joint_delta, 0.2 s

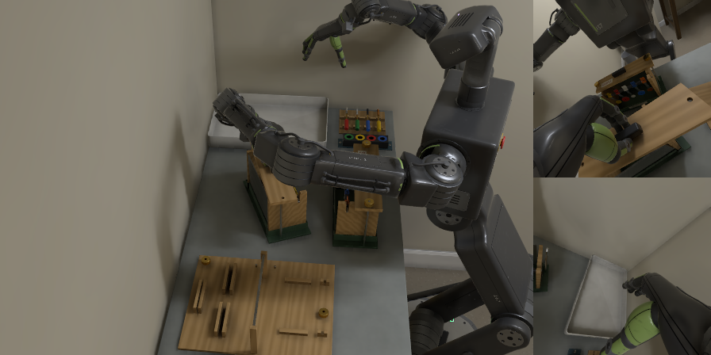R joints 88 58 -58 117 -109 96 -129, 470 -248 330, 0 0 -100, 100 1 0, 96, tips 15 -12 123, 21 106 124, 4 106 125, -13 107 122, -28 104 102. L joints 104 27 -108 68 142 -94 -105, 475 132 233, 0 0 -100, 80 60 0, 11, tips 15 -33 124, 24 -59 125, 7 -60 125, -10 -42 56, -22 -42 51. Torso joints 448. Base. Camera -61 1376 1390, 30 -68 -67, -92 -40 -1

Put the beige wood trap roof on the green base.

R500501500501501500501500 L467440513424493516509489t501488496i499507498m499507497r500500500l500500501 B500500500
